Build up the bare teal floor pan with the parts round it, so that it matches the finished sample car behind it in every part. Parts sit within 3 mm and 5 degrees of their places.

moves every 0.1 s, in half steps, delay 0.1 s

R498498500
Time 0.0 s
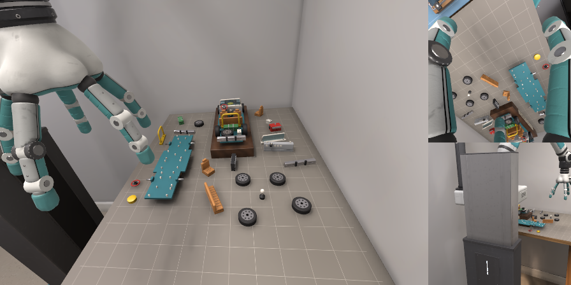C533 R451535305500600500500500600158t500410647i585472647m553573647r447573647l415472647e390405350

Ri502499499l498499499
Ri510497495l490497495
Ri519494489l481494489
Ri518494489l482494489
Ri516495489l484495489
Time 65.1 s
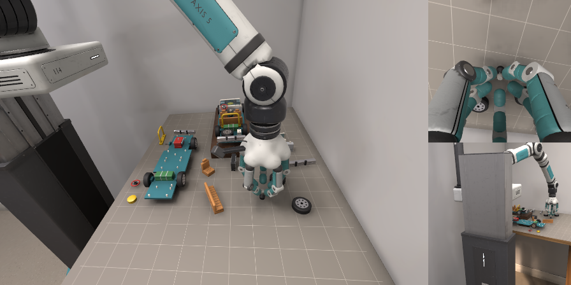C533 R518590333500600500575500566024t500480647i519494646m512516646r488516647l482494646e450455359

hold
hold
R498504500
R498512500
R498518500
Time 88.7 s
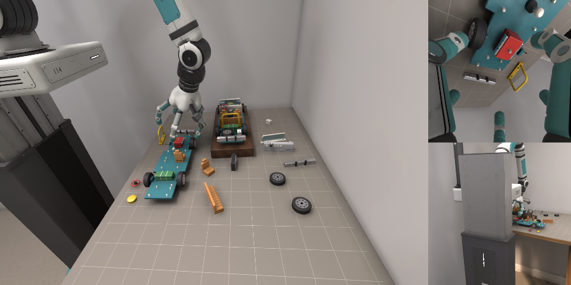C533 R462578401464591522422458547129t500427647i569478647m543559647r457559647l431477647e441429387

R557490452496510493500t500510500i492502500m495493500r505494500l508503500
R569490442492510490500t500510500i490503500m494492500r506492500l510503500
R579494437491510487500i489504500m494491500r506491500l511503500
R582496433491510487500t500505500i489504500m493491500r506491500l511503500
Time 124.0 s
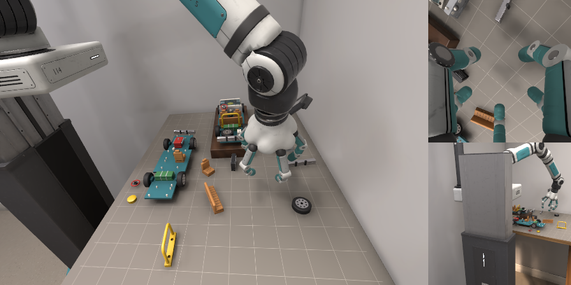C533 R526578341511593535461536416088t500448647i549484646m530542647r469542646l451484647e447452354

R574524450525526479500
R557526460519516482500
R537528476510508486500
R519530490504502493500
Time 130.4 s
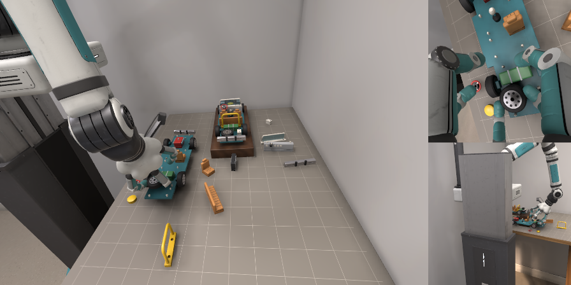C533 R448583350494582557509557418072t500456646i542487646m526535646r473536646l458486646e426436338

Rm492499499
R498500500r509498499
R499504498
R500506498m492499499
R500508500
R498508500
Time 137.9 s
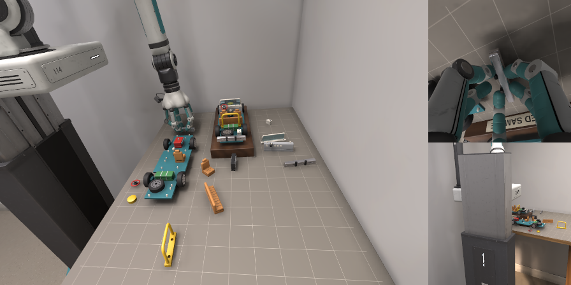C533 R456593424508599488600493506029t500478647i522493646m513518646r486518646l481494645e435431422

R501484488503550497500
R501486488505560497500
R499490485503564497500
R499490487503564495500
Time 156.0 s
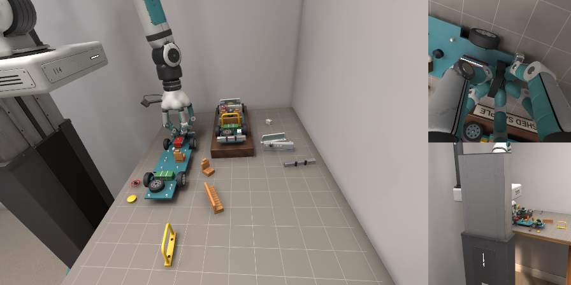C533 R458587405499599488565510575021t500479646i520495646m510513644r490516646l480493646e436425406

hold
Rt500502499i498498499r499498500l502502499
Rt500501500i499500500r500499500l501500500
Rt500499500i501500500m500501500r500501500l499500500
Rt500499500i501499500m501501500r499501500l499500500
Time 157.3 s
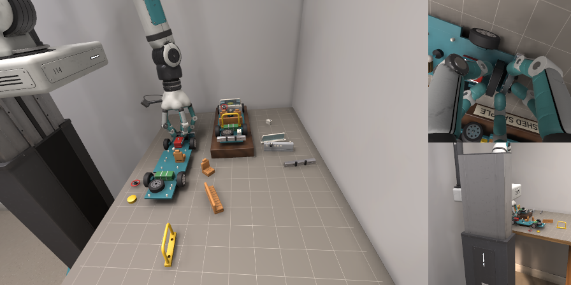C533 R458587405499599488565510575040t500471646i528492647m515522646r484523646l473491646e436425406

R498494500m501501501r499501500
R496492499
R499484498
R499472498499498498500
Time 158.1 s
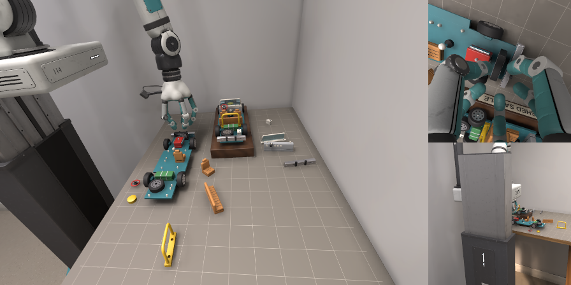C533 R461578405500599486565510575042t500471647i528491647m517523647r483524646l472491647e430419405

R606462486500500502500t500503500i496501500m498497500r502497500l503501500
R615474484501498504500t500505500i495501500m497496500r503496500l505501500
R615484484505498503500i495501500m497496500
R615490484509498504500t500505500i495501500m497496500r503496500l505501500
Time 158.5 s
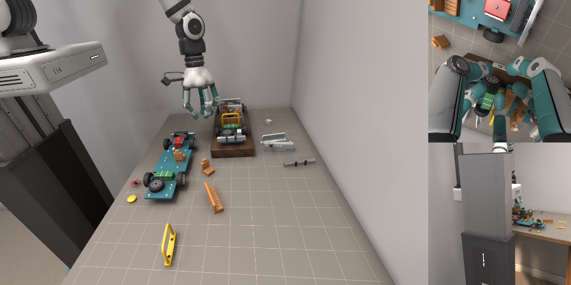C533 R483570402499599485564512576037t500473647i525492647m515521647r484522647l474492647e432420401

R615494484514496503500t500502499i496501498m498497498r502497498l504501498
R617502483516494502500t500504498i494502497m496495497r503495497l506502497
R615510482518494500500t500499500i499500500m500499500r499500500l500501500
R613516484519492498500t500502499i496501499m498497499r502498499l503501499
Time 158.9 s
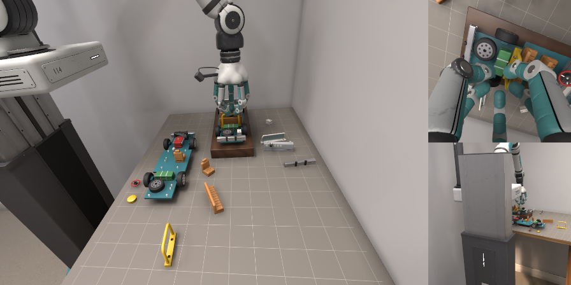C533 R509569399496600494562507578027t500478646i520493645m512517645r487517645l480493645e442431396

R611524483520490494500t500502499i497501499r502498499l503501499
R605534484520490493500r502497499
R588544486518490494500t500502500
R566552489514492495500
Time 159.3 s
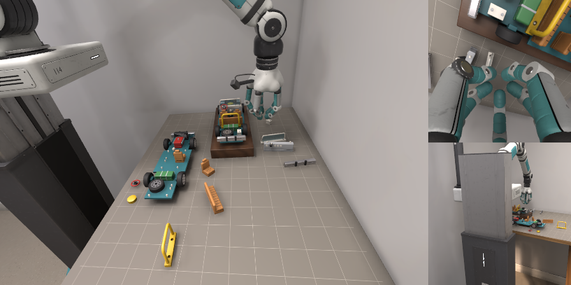C533 R533575397497600509556494582022t500480645i517494644m511514645r489515644l483494644e453450390

R541552493507496496500
R517546496t500497502i504499503m502503502r498503503l496499503
R504530499t500498501i504499502r498503502
R500512498t500498501
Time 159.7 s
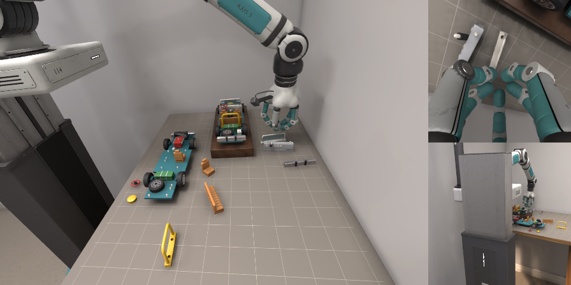C533 R544586395498599515553488584021t500480645i517494645m511514645r489515645l483494645e458468387

R498502500500500498500
hold
hold
R499506498502500500500
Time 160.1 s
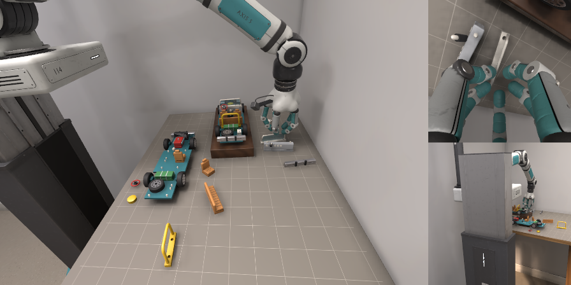C533 R544588395499599515553488584026t500478646i520493646m512517646r487517646l480494647e459470387

R499514498
R497516497
R498514500
R498514500
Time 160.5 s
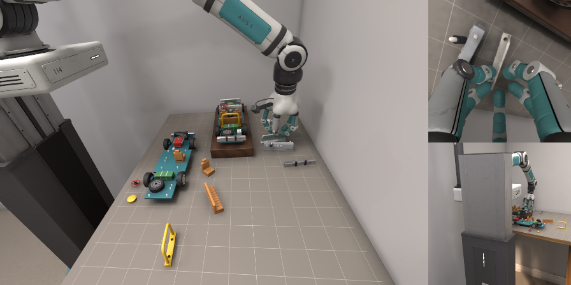C533 R544590395499599516553487584026t500478646i520493646m512517646r487517646l480494647e459472387

R498514500t500501500i499500500m499499500r501499500l502501499
R499506498t500504500i496501500m497496500r503497500l505502499
R499500498l505501500
R499498498t500504500i496502500m497496500r503497500l504501500
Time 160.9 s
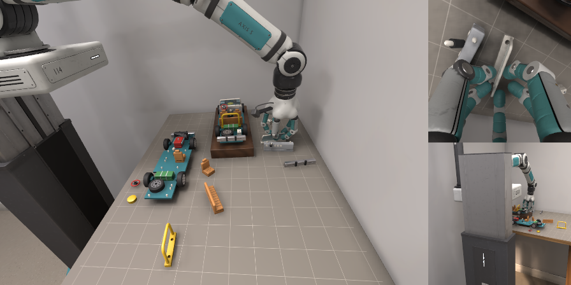C533 R544593395499599516553487584024t500480646i519493646m512516647r488516646l481494646e459475387

Rt500504500i496502500m497496500r503496500l504501500
Rt500504500i496502500m497496500l505502500
Rt500504500i495501500m497496500r503496500
Rt500504500i495501500r503496500l504501500
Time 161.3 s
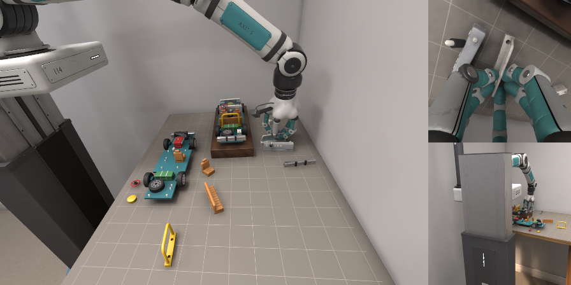C533 R544593395499599516553487584013t500485646i515496647m508511647r491513647l486496647e459475387

Rt500501499i497501498m498497498r502497498l504501498
Rt500501498i497501497l504501497
R498492500t500504498i495501497m497496497r502495497l506502497
R500482500t500504499m497496498l505502498
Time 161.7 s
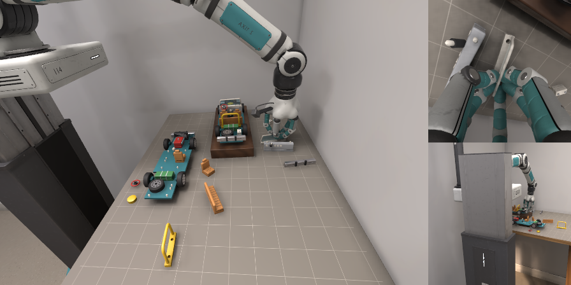C533 R544593395499599516553487584009t500486646i512496646m507509646r493511646l488496647e459475387

R510480509
R527488525
R529498532r503496498
R521502524
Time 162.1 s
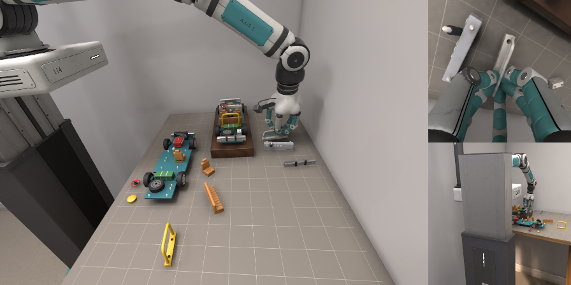C533 R547590398499599516553487584007t500487646i512496646m506508646r493510646l489496647e460477388

R512504511
R503508503
R498510500
R496508499
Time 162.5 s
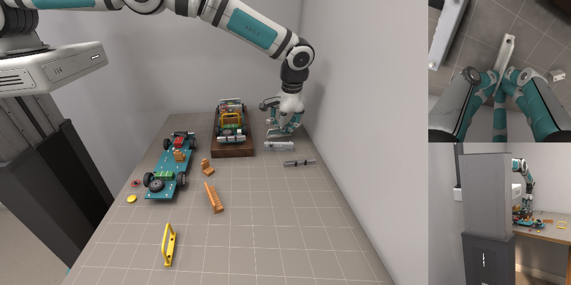C533 R551592401499599516553487584007t500487646i512496646m506508646r493510647l489496647e460485390

hold
R497500497
hold
hold
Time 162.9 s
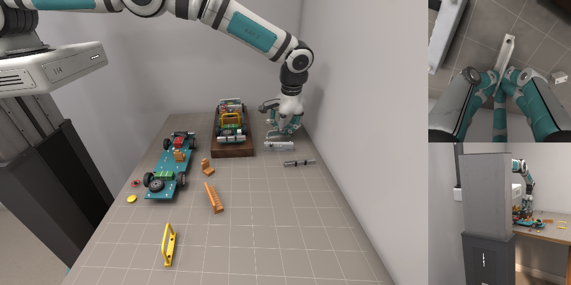C533 R551593401499599516553487584007t500488646i512496646m506508646r493510647l489496647e460486390

hold
Rt500501499i497501499m499498499r501498499l502501499
Rt500499500i499500500m500499500r500499500l500500501
Ri501500500m500501500r500501500l499500500
Rt500499500m500501500r499501500
Rt500499500i501499500m501501500l499500500
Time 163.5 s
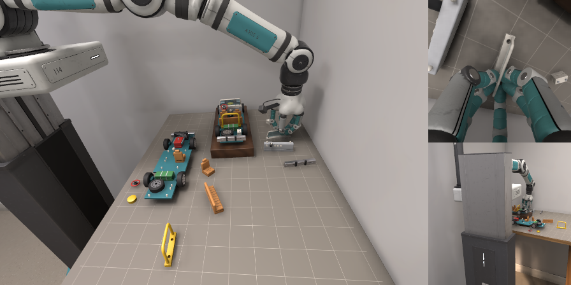C533 R551593401499599516553487584010t500486647i513496647m507509647r493511647l488496648e460486390

Ri502499500r499501500l498500500
R498498500t500495500i505498500m503504500r497504500l494498500
Rt500494500i508497500m504506500r495506500l492498499
Ri506498500r496505500l494498499
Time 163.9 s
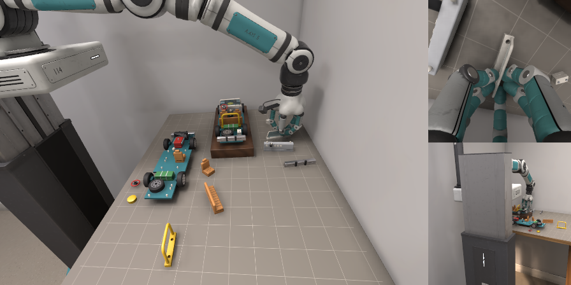C533 R551594401499599516553487584015t500483647i516495647m509511647r491513647l485495647e460486390

Ri503499500m503504500r497502500
hold
Ri499500500
R496496499
R497494497
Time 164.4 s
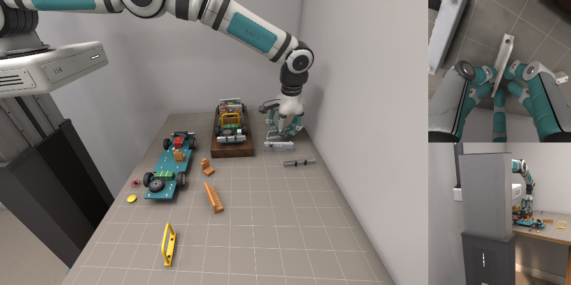C533 R551594401499599516553487584025t500480647i520494647m512516647r488517647l480493646e460486390

R499486498
R499476498
R493468494500506500500
R487468485498516501500
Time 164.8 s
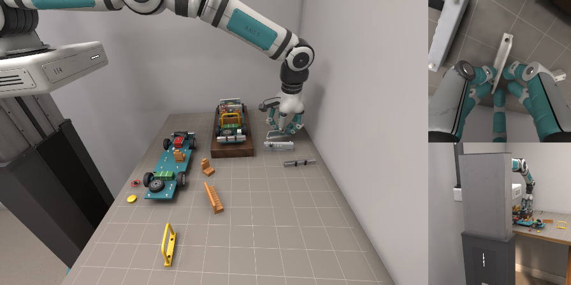C533 R551591401499599516553487584025t500480647i519494647m512516647r488517647l480493646e460484390

R482474473495530505500t500496500i503499500m502503500r498503500l497499500
R476484463490544506500t500493500i507498500m504506500r496506500l494498500
R473490459488550505500t500490500i510497500m506508500r494508500l491497500
R471492458491552504500t500492500i509497500m505508500r495507500l492497500
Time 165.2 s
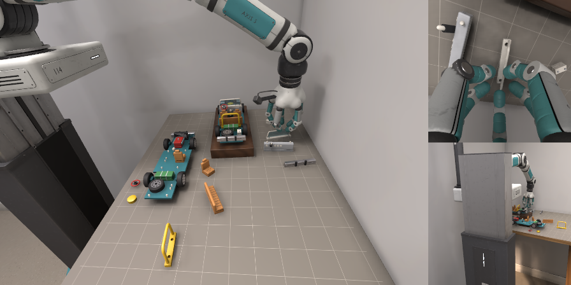C533 R547586396499599512570492571030t500476647i522493646m514518647r486519647l478493646e459473389

R473494459491554504500
R473494459491552504500
R474496461491548502500m501501500
R477496466493542502500l499500500
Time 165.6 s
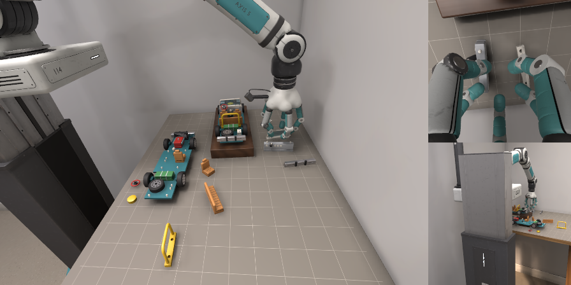C533 R542585387500600505592498539047t500469647i530490646m518526647r482525647l470490646e458465386

R482500473496532501500
R486504480496520499500
R491504487498510500500
hold
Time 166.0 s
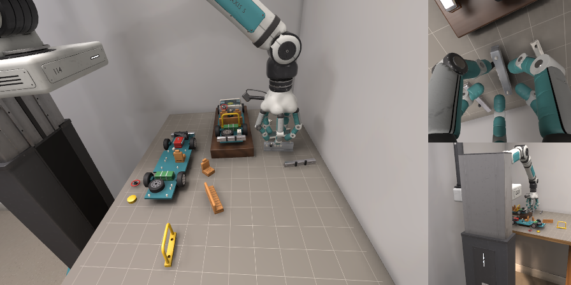C533 R538586381501600501599499515047t500468647i530490646m519526647r481525647l470490646e457461384

hold
hold
R498506500
R498514500498500501500
R498518500
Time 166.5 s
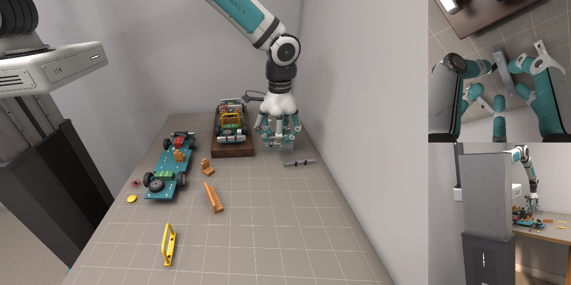C533 R538587381500600501599500513047t500468647i530490646m519526647r481525647l470490646e457461384

R498520500500500500500
R498522500
R496522499t500502500i499500500m499498500r501499500l501500500
R498512500t500505500i495501500m497496500r503496500l504501500
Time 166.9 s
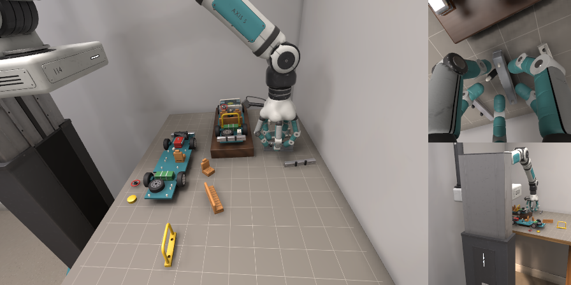C533 R538592381499600500599501513047t500468647i530490646m519526647r481525647l470490646e458466384

R498502501m497496500
Rt500505500i495502500m497496500r503496500l504502500
Rt500504500i495502500m497496500r503496500l504502500
Rl504502500
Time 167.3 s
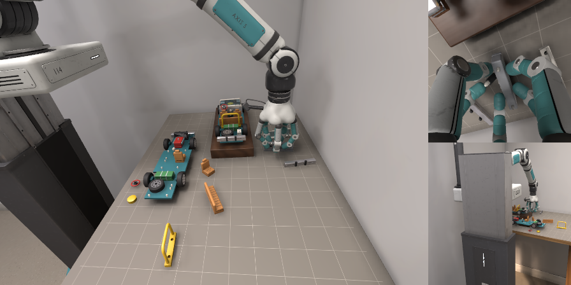C533 R538593381500600500599500513038t500473647i526491647m516522647r484522647l473491646e458467385

Rt500504500i495501500m497496500r503496500l504501500
Rt500501499i498500499m499498499r501499499l501500499
Rt500504498i494502497m496495497r504496497l504501498
hold
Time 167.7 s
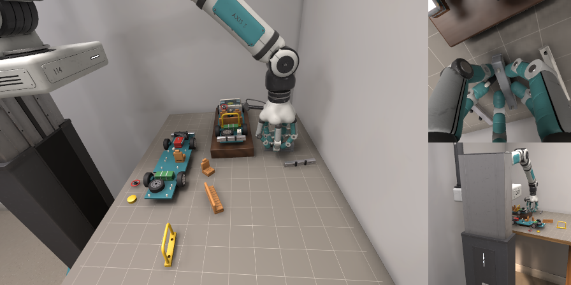C533 R538593381500600500599500513032t500476647i523493647m515520647r486519647l477493646e458467385

R496492499t500504498
R496478499l502501499
R492458498
R486442499i494500498
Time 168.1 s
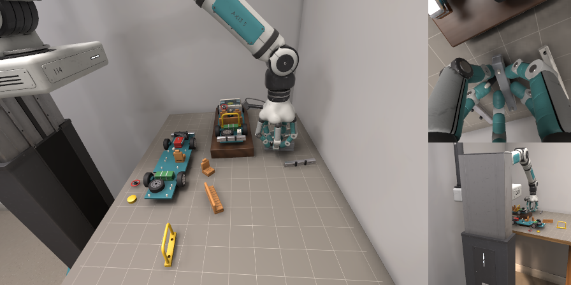C533 R537592381500600500599500513030t500477646i523494646m514519646r486517645l480494645e458465385

R463434499504500499500
R436430499508498500500
R417434497510496500500
R404446498511496498500t500503499i495499498m496496498r504499499
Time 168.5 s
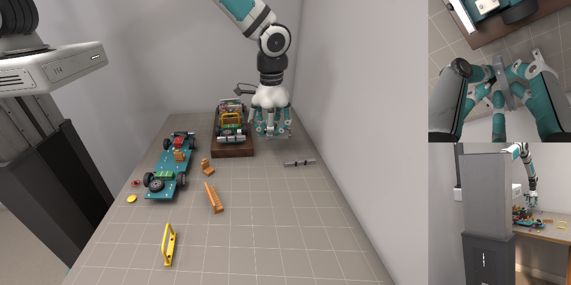C533 R530578381500600503599499514029t500477646i522494646m514519646r486517645l481494644e453449384

R396462498511496498500
R391474499511498498500
R391482499511498498500
R391486499
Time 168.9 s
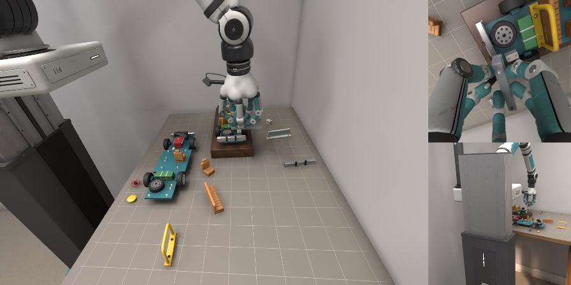C533 R508570382502599511599496516029t500477646i522494646m514519646r486517646l481494644e441429381

R389494498504500499500i494498498r504500499
R389500500504500499500
R389506500500500498500
R391512501498498500500
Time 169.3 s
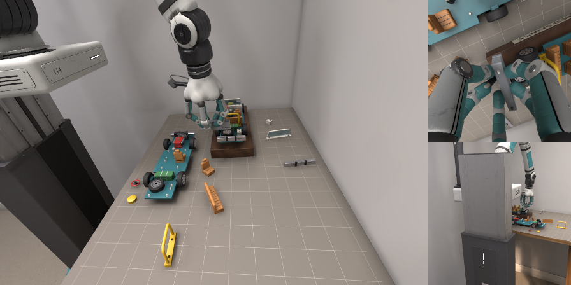C533 R484568382504599515598493516029t500477646i522493646m514519646r486517646l481494644e431419380

R395522500496498501500
R403530500493496502500
R418538501491496504500
R440544502493496504500
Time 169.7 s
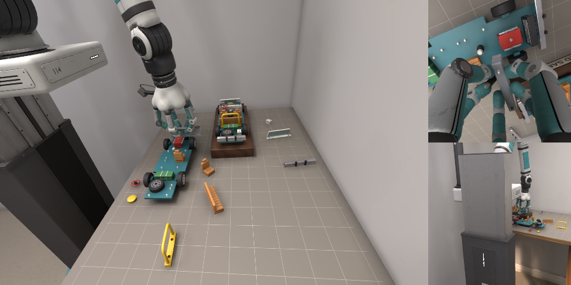C533 R462573382504599512598494518029t500477646i522493646m514518646r486517646l481494644e427415380

R463544499495496505500
R482538498495498503500
R492526498
hold
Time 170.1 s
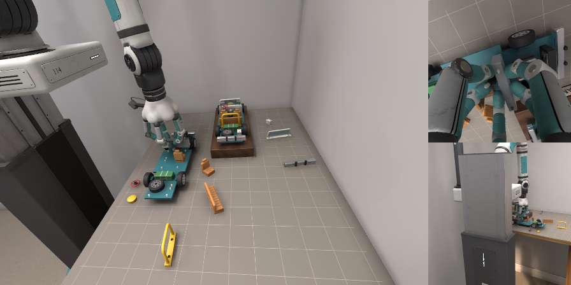C533 R453582382501600507598498521029t500477646i522493646m514518646r486517646l481494644e433420380

R498500500
hold
hold
R498502500500498500500
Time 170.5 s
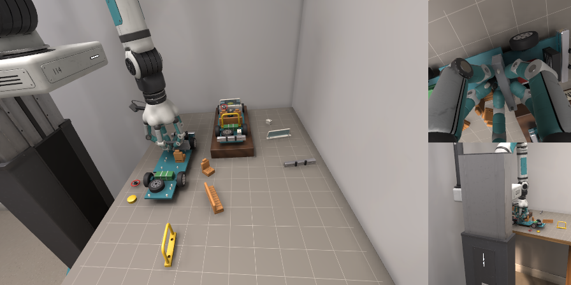C533 R453584382501600507598498521029t500477646i522493646m514518646r486517646l481494644e434421380

R496504501500496500500
R496506501
R498508500
R499508498
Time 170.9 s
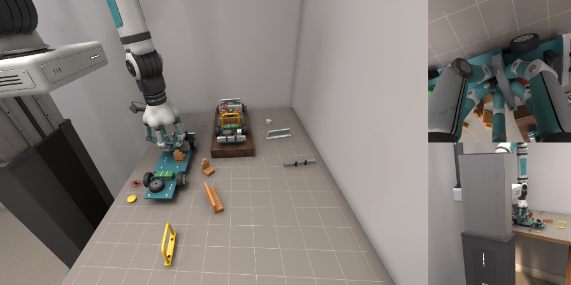C533 R453585382501600507597498523029t500477646i522493646m514518646r486517646l481494644e435422380

R498506500
hold
R498500500
hold
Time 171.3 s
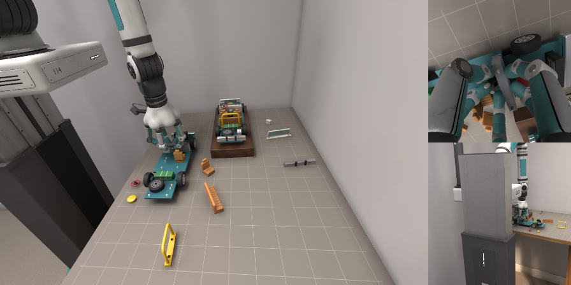C533 R453586382501600507597498523029t500477646i522493646m514518646r486517645l481494644e436424380

hold
Rt500503499i496499499m497497499r503500500
Rt500501500i498500500m499499500r501500500
Rt500499500i501500500m500501500r500501500
Rl499500500
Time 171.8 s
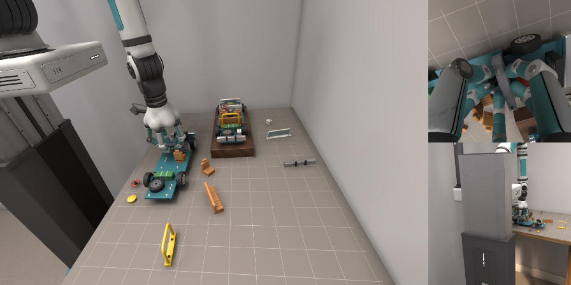C533 R453586382501600507597498523030t500477646i523493647m514519647r486517646l481494644e436424380

Rm500501499r499501499l498499500
Rt500498500i501499499m500501499r499502500
Rt500497500i501498500m501502500r499502500l498499500
Ri501498500r499502500
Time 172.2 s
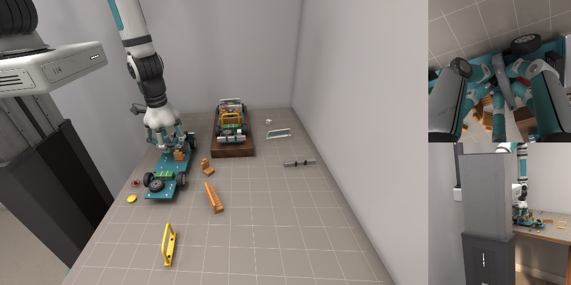C533 R453586382501600507597498523032t500476646i524493646m515520646r485518645l479493644e436424380

R499498498t500498500i501499500r499502500l499500500
R499496496t500498500i503499500m502503500r498503500l498500500
R499492496t500498500
R507482498502500500500
